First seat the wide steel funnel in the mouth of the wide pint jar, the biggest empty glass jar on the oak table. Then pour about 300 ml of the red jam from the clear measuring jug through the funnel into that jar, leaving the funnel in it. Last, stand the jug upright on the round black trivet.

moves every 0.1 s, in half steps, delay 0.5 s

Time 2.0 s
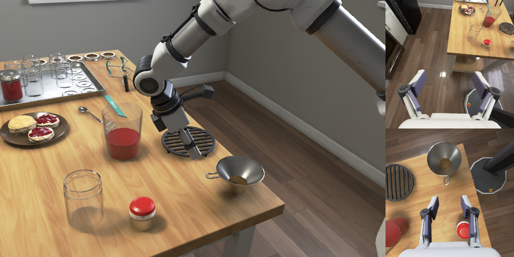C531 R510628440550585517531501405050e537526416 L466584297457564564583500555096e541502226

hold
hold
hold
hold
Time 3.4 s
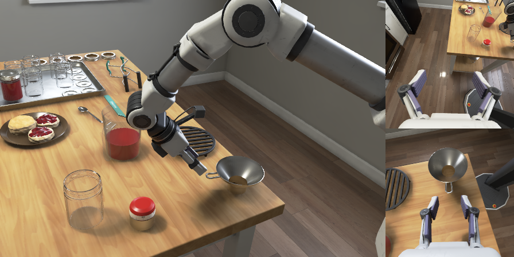C531 R513638442561577522534500406050e531538416 L466584297457564564583500555096e541502226

R536530511
R539536514
R538540515
R535540513500498500500
R531536512
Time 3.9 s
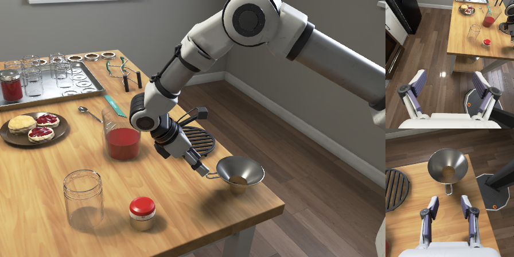C531 R516641443560576523536500407050e531538418 L466584297457564564583500555096e541502226

R525528510
R520520507
R512510504
hold
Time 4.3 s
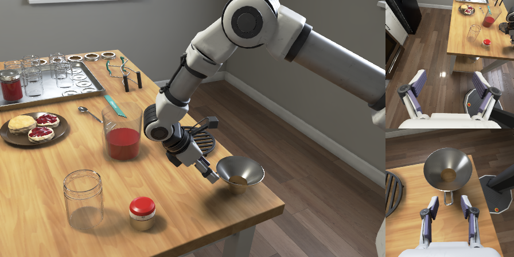C531 R523649446560576523536499407050e531541422 L466584297457564564583500555096e541502226

hold
hold
R503498500500500503460
R503498500500500503460
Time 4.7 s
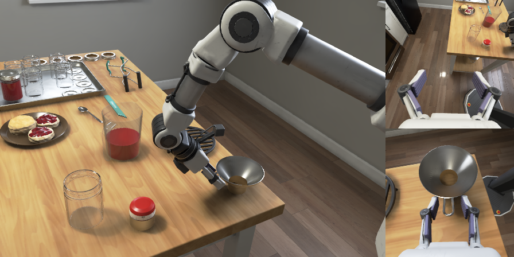C531 R527654447560576523537499407050e531543424 L466584297457564564583500555096e541502226

R503498500500500500460
R502498501500500500477
R502498501500500500500
hold
R503492500
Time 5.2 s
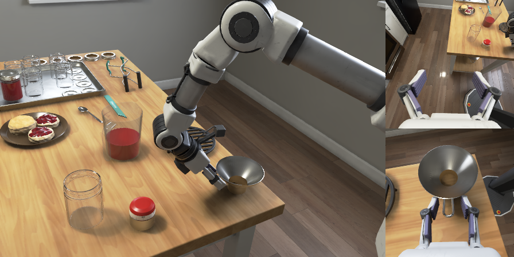C531 R527654447559577523537500407034e532542424 L466584297457564564583500555096e541502226

R503482500
R500468500
R497458500499496502500
R492448501496492505500
